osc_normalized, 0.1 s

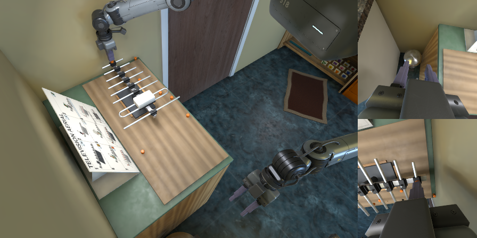R 558 -557 150, 0 1 -100, 22 -98 -1, 0. L 371 317 207, 63 11 -77, 17 -99 0, 44. Base. Camera 642 371 967, -25 -48 -84, -91 42 4

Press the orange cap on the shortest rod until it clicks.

[-0.005, 0.009, -0.019, 0.000, 0.000, 0.000, 1.00, 0.000, 0.000, 0.000, 0.000, 0.000, 0.000, 0.07, 0.000, 0.000, 0.000]
